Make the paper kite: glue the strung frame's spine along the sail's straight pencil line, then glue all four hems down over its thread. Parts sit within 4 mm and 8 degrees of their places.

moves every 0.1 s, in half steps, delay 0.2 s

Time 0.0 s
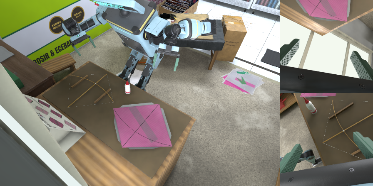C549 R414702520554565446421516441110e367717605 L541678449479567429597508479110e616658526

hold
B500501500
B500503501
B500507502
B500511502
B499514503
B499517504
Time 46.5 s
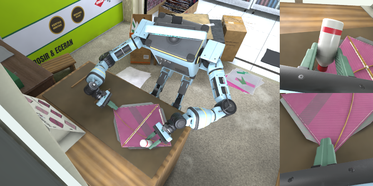C549 R469755434575560470464499407000e444727526 L518743364423545455450501587036e633724414

L498512500
L498510500
L492506499500498502500
L484502498
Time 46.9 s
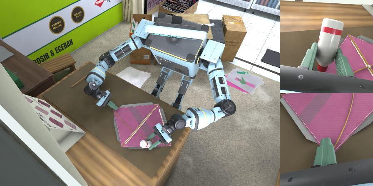C549 R469755434575560470464499407000e444727526 L518745364423545455450501587036e632725414

L470500500
L457500498500498500500
L451500496
L451500496500496500500
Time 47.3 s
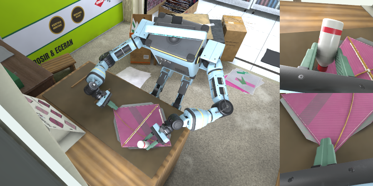C549 R469755434575560470464499407000e444727526 L511745363423545455449500586036e626726414

L451500498
L453500498500498500500
L453500496500496500500
L453500496
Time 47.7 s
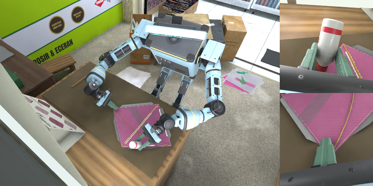C549 R469755434575560470464499407000e444727526 L501746363424545453448500585036e615726414

L451498498500498500500
L451498498500498500500
L451500498500496500500
L455500498
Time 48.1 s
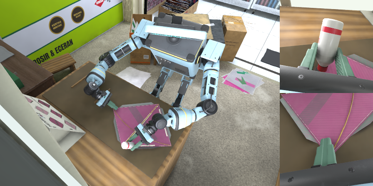C549 R469755434575560470464499407000e444727526 L490745362425545452446500584036e603725416

L466500499
L478498499500498500500
L490490499
L492480501
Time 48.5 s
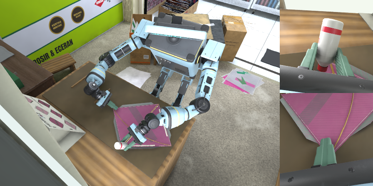C549 R469755434575560470464499407000e444727526 L482745362426545450444500583036e594723418

L472478520500504500500
L451484539500506500500
L444500546500506500500
L449510539500506500500e459486513
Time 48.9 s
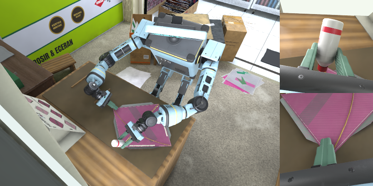C549 R469755434575560470464499407000e444727526 L475741367425545452447500585036e590721419

L469510524e477486507
L491502507
R500506500
hold
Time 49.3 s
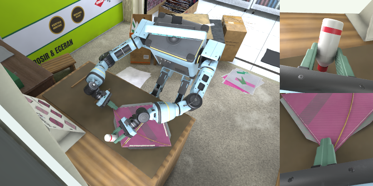C549 R469755434575560470464499407000e445726526 L469743372424545454448500586036e584719421

L500502498
L498506498
L496512499500502500500
L496514501
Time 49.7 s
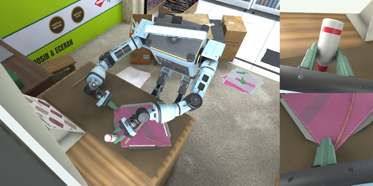C549 R468755434575560470464499407000e445726526 L469744371424545454449500586036e584719421

L498510500
L497506506
L496502517500502500500
L490500534500506500500
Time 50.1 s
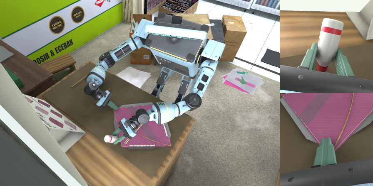C549 R468755434575560470464499407000e445726526 L468746372423545455449500586036e583720422

L488500544500510500500
L484500550500512500500
L484500550500510500500
L484500550500510500500
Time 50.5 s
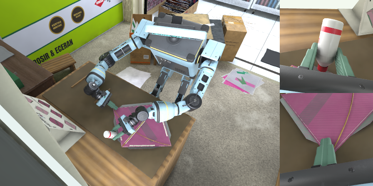C549 R468755434575560470464499407000e445726526 L466746381420545460455500589036e584721422

L482500551500512502500
L484500550500512502500
L484500550500510500500
L484500550500510500500
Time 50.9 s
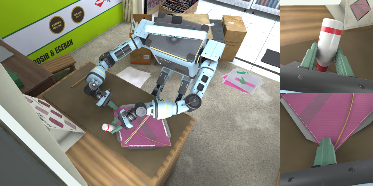C549 R468755434575560470464499407000e445726526 L463746392417545466462500593036e584723423

L484502550500510500500
L484502550500510500500
L486500548500510500500
L489500538500508500500
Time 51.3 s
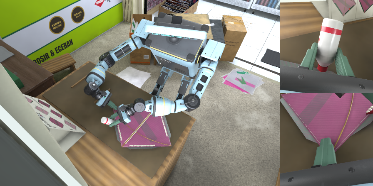C549 R469755434575560470464499407000e445726526 L459746403415545473469500595036e583724424

L493498523500506500500
L496490513
L503480508
L523480523500506500500
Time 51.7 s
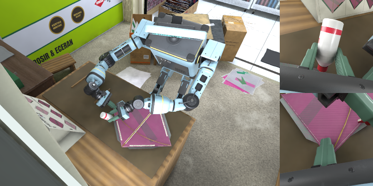C549 R468755434575560470464499407000e445726526 L458745409414545476474500596036e582723424

L546486542500512500500
L551492554500514500500
L542496559500514500500e541516487
L526502563502514500500e524516495
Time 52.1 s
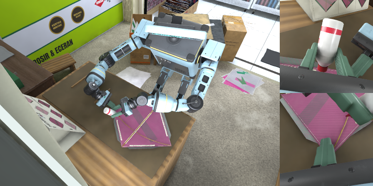C549 R469755434575560470464499407000e445726526 L466741417412545482480500598036e590724420

L517506566502516500500e512514500
L511510567500516500500e504512503
L506512564500514500500
L501508540500510500500
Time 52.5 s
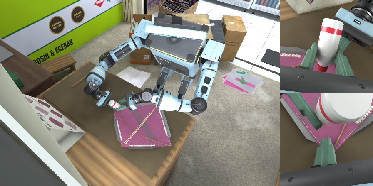C549 R468755434575560470464499407000e444727526 L470743433411545493493500600036e594727420

L500502514
hold
hold
L498506498
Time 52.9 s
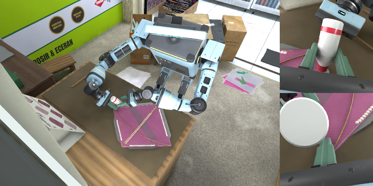C549 R468755434575560470464499407000e444727526 L470744437411545496496500600036e593728420

L496512499
L498514500
L500510500
L506506501
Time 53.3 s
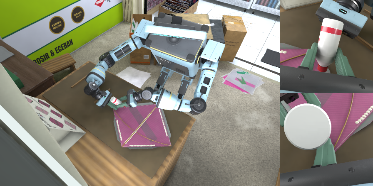C549 R468755434575560470464499407000e444727526 L470746437411545496496500600036e593729421

L514502502
L529500504500502500500
L541500507500504500500
L545500508500504500500
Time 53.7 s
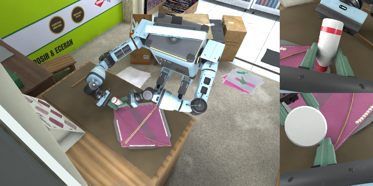C549 R468755434575560470464499407000e444727526 L475746438411545497497500600036e596730420

L545500508500504500500
L545500508500504500500
L545500508500504500500
L545500506500504500500
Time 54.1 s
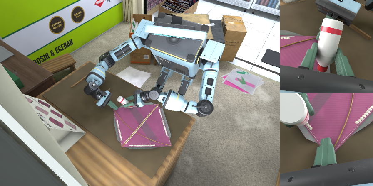C549 R468755434575560470464499407000e444727526 L484746439411545499499500600036e606731418

L545500506500504500500
L545502508500504500500
L545502508500504500500
L545500506
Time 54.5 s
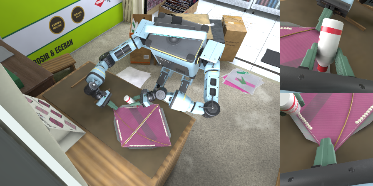C549 R468755434575560470464499407000e444727526 L494746441411545502502500600036e615730416

L545500506500504500500
L545500508
L545500508502504500500
L545500508502504500500
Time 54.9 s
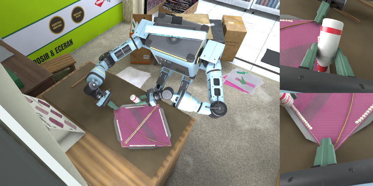C549 R468755434575560470464499407000e444727526 L505746443411545504505500600036e625730415

L543502506500504500500
L533502506
L523498503500502500500
L510490501
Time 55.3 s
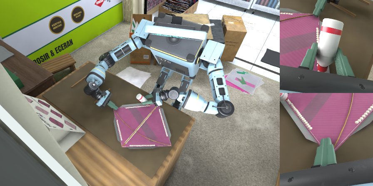C549 R469755434575560470464499407000e444727526 L513746444411545506507500600036e634728416

L502482500
L500486500
hold
hold
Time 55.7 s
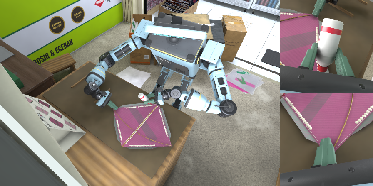C549 R468755434575560470464499407000e444727526 L515744445411545507508500600036e636727415

hold
L496478503510498497500
L493458505521496493500
L487462512543492488500
L484476516562490482500
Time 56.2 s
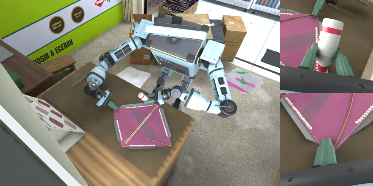C549 R469755434575560470464499407000e444727526 L514740445412546508506495600036e634724414

L481478521570488479500
L481478521570488479500
L481480521570486479500
L479480521570486477500e470502500
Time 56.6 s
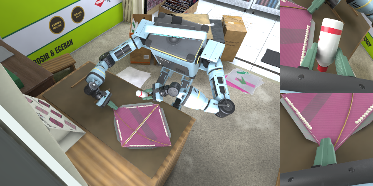C549 R468755434575560470464499407000e444727526 L511734449417551524495451587036e627722412

L477484523567486473500
L477486523565488471500
L475492525562490466500
L473496528560490462500
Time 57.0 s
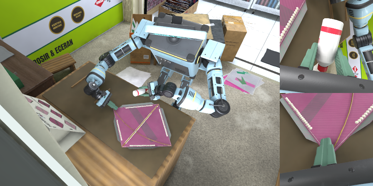C549 R468755434575560470464499407000e445727526 L506730455424549544471415544036e619723413

L470498530557492458500
L470502530555496456500
L468506530552498453500
L468508532552500449500e431494515
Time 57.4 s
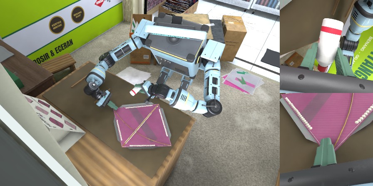C549 R469755434575560470464499407000e445727526 L500730460435548559446416508036e607725415

L466510535551502445500
L464512535549504445500
L464512535547504445500
L464512533547504445500
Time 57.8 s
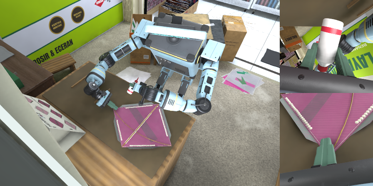C549 R468755434575560470464499407000e445727526 L493732467454542578418447480036e591724420

L467516529542502452500
L475524523533502461500
L486540514519502477500
L493550507509500491500
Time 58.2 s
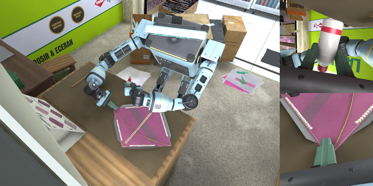C549 R468755434575560470464499407000e444727526 L486735474471528591404490472036e577727429

L498540500
L500522498
L500510500
hold
